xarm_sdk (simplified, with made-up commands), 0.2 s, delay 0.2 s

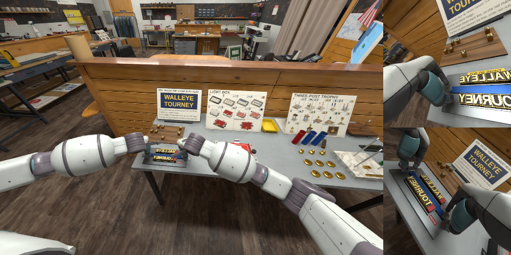R 592 117 36, 1 0 -100, 88 47 0, 16, tips 21 32 153, 23 83 155, 8 54 93. L 585 340 37, 0 0 -100, -88 -48 0, 16, tips 21 -32 153, 23 -83 155, 9 -54 93. Base. Head 7 42. Camera 133 11 689, 74 9 -67, 12 -99 0
right.set_servo_cartesian([592.0, 116.6, 36.5, 179.8, 0.2, 118.2])
right.set_gripper_position(114)
right.move_thumb(21.4, 32.4, 153.1)
right.move_index(23.0, 83.5, 155.0)
right.move_middle(8.0, 54.0, 93.1)
left.set_servo_cartesian([584.6, 340.4, 37.5, 179.9, -0.1, -61.4])
left.set_gripper_position(114)
left.move_thumb(21.3, -32.4, 153.5)
left.move_index(22.8, -83.3, 154.9)
left.move_middle(8.5, -54.3, 92.9)
base.move(0.0, 0.0, 0.0)
head.move(7.0, 42.0)

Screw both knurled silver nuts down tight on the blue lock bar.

right.set_servo_cartesian([593.8, 117.9, 36.5, 179.8, 0.2, 118.2])
right.set_gripper_position(115)
right.move_thumb(21.9, 32.5, 153.1)
right.move_index(22.4, 83.7, 155.1)
left.set_servo_cartesian([585.5, 340.5, 36.5, 179.9, 0.0, -61.4])
left.set_gripper_position(112)
left.move_thumb(20.9, -33.3, 153.0)
left.move_index(22.1, -83.3, 155.1)
left.move_middle(8.5, -54.2, 93.6)
base.move(0.1, -0.1, 0.0)
